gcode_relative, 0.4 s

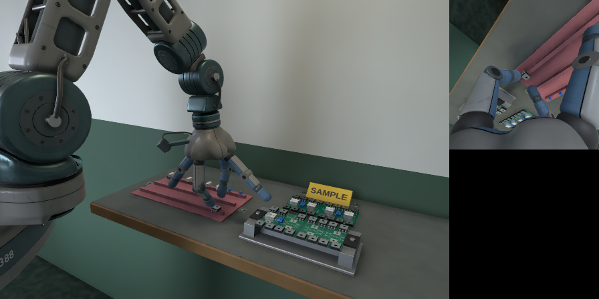R 480 234 52, 13 0 -99, 55 83 7, 26, tips 0 -23 157, 124 0 138, 0 23 157, -124 0 138. Base. Camera 455 -417 341, 6 96 -27, 100 -6 3

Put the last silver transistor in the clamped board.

G91 G1 X-0.1 Y0.2 Z-13.2 A0.0 B0.0 C0.0 S17.4
M100 (thumb) 0.0 4.0 0.0
M100 (index) 1.4 0.0 0.1
M100 (middle) 0.0 -4.9 -0.1
M100 (ring) 0.3 0.0 -0.8
